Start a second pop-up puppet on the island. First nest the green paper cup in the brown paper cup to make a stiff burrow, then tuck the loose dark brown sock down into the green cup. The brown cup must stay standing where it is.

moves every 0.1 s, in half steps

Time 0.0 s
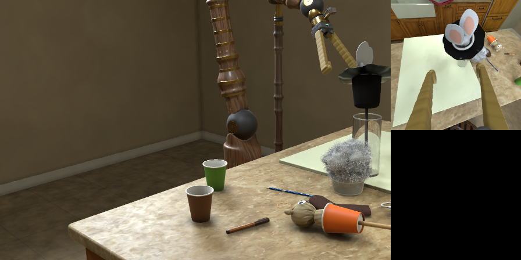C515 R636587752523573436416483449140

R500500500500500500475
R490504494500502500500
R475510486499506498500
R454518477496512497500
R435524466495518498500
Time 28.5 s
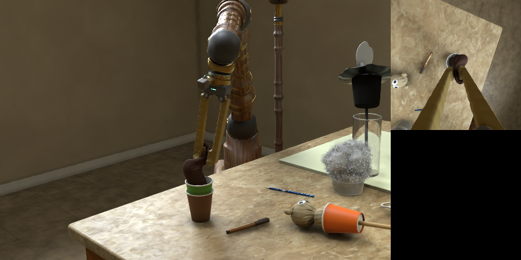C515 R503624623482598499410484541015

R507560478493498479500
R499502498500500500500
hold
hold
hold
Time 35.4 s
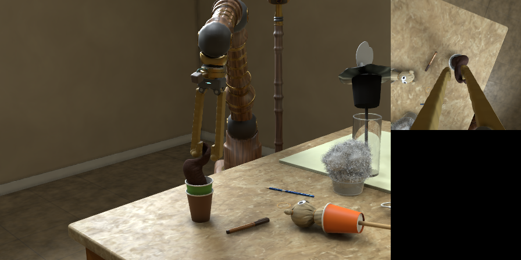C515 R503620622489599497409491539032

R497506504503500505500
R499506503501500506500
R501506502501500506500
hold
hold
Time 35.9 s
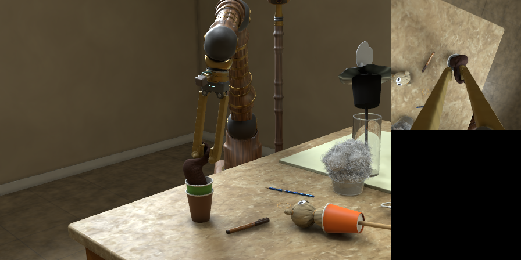C515 R503622622484599499409486539026

hold
R500500500500500500483
hold
hold
hold
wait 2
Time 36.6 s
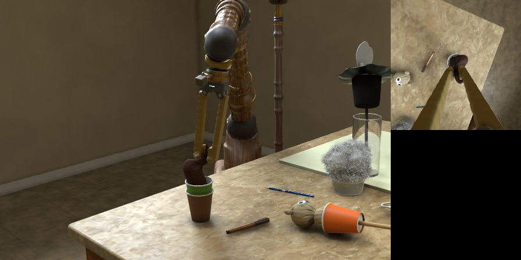C515 R503622622484599499409486539014

R500500500
hold
R499502498500500500494
hold
hold
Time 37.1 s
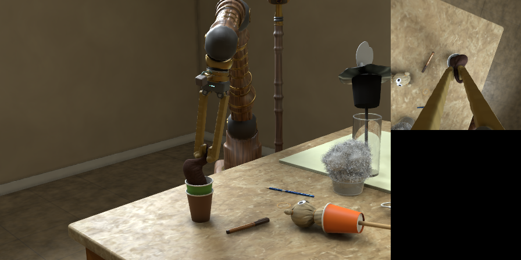C515 R503622623484599499410486541013

hold
hold
hold
R499500498500496500504
hold
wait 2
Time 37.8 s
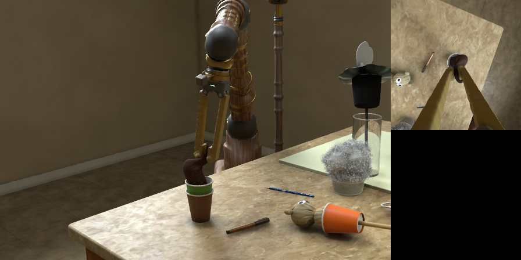C515 R503621623483599499410485540013

R497500499
R496496500501498502500
R495492503500498504500
R493490504501498506500
R491486505501498506500
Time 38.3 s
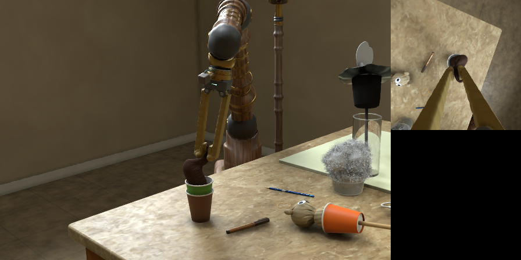C515 R503620622481598499410483539013

R489484506501498506500
R500500500500500500500
hold
hold
hold
R499508503500502500504
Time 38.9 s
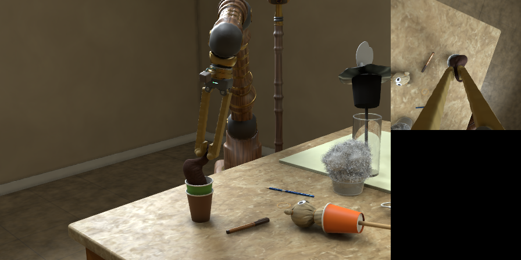C515 R503619622481598499410483539012

hold
R500500500500500500500
hold
hold
R500506500500500500507
hold
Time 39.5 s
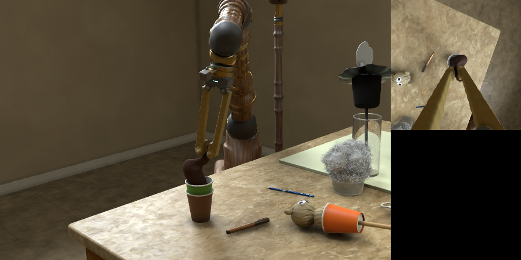C515 R504618622481598499410483539009

R498508501500500500540
R498508501500500500540
R498508501500500500540
R498506501500500500540
R500500500500500500540
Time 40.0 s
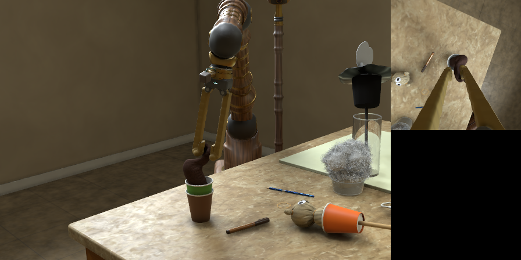C515 R503619622481598499409483539032

R500498500500500500533
hold
hold
hold
hold
hold
